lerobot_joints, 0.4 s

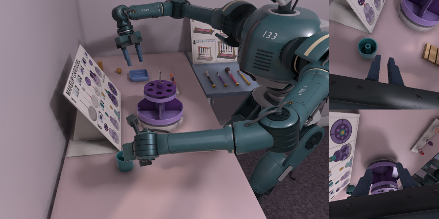R joints 92 70 -88 86 -68 96 -93, 440 -381 938, -14 34 -93, -94 -35 1, 54. L joints 82 29 -96 58 -46 67 -82, 572 96 849, -10 -68 -72, -99 13 1, 17. Torso joints 330. Base. Camera 737 713 1441, -31 -77 -56, -93 37 0
{"right_j1.pos": 91.9, "right_j2.pos": 69.8, "right_j3.pos": -87.7, "right_j4.pos": 85.7, "right_j5.pos": -68.3, "right_j6.pos": 96.3, "right_j7.pos": -92.8, "right_grip.pos": 49, "left_j1.pos": 81.8, "left_j2.pos": 29.3, "left_j3.pos": -95.8, "left_j4.pos": 58.0, "left_j5.pos": -46.5, "left_j6.pos": 66.9, "left_j7.pos": -82.4, "left_grip.pos": 16, "t1.pos": 330.4, "forward.pos": 0.0, "left.pos": 0.0, "turn_left.pos": 0.0}

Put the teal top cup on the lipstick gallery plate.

{"right_j1.pos": 90.1, "right_j2.pos": 73.1, "right_j3.pos": -88.2, "right_j4.pos": 75.7, "right_j5.pos": -77.4, "right_j6.pos": 94.4, "right_j7.pos": -97.4, "right_grip.pos": 49, "left_j1.pos": 77.7, "left_j2.pos": 27.0, "left_j3.pos": -95.0, "left_j4.pos": 56.2, "left_j5.pos": -42.7, "left_j6.pos": 51.7, "left_j7.pos": -76.3, "left_grip.pos": 16, "t1.pos": 330.9, "forward.pos": 0.0, "left.pos": 0.1, "turn_left.pos": 0.0}
